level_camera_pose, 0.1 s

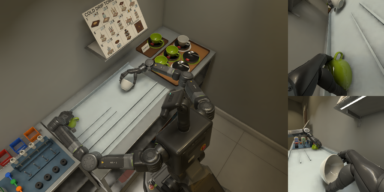R -124 1223 998, -43 65 -62, -88 -46 12, 92, tips 15 -7 124, 22 105 124, 3 96 125, -13 93 122, -28 95 107. L -515 1256 667, -28 96 8, -30 0 -96, 95, tips 15 9 124, 21 -103 125, 4 -99 125, -12 -98 122, -28 -106 101. Base. Camera 1284, 0 81 58, 100 0 0
R469806499457565438412454512092t500500500i500500500m500500500r500500500l500500500 L371814417472596508470500404095t500500500i500500500m500500500r500500500l500500500 B500500500

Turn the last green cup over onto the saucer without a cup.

R470797499457565438412453512077t501533502i499482504m501486499r500498500 L375808413472596509471500404080t501473503i499513503m500509500l500499500
